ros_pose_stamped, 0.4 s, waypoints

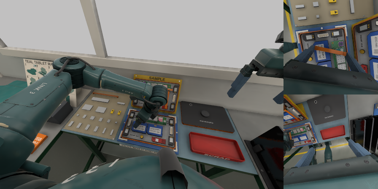R 387 -255 1059, 0 0 -100, 0 -100 0, 110. L 411 81 810, 12 33 -94, 93 -36 -1, 101. Base. Head 12 43. Camera 110 17 1266, 71 15 -69, 21 -98 0
right_pose: {position: {x: 0.3866, y: -0.2551, z: 1.0588}, orientation: {x: 1.000, y: 0.000, z: 0.001, w: 0.000}}
right_gripper: {position: 0.1100}
left_pose: {position: {x: 0.4110, y: 0.0811, z: 0.8095}, orientation: {x: -0.812, y: -0.556, z: -0.143, w: 0.103}}
left_gripper: {position: 0.1014}
base: {forward: 0.0000, left: 0.0000, turn_left: 0.000}
head: {pan: 0.209, tilt: 0.758}

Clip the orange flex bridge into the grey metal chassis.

right_pose: {position: {x: 0.3864, y: -0.2553, z: 1.0584}, orientation: {x: 1.000, y: 0.000, z: 0.000, w: 0.000}}
left_pose: {position: {x: 0.3863, y: -0.0152, z: 0.8066}, orientation: {x: -0.724, y: -0.667, z: -0.128, w: 0.120}}
left_gripper: {position: 0.0958}
base: {forward: -0.0003, left: -0.0001, turn_left: 0.000}
